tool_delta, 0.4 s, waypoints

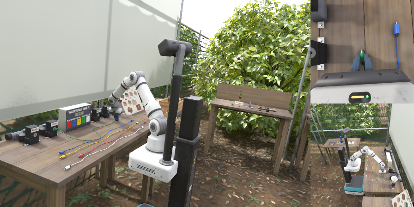R -278 605 2003, 15 90 40, 94 0 -35, 12. Base. Camera 620, 2 21 98, 99 -11 0

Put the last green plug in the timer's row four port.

R506500472500500499488 B500500500
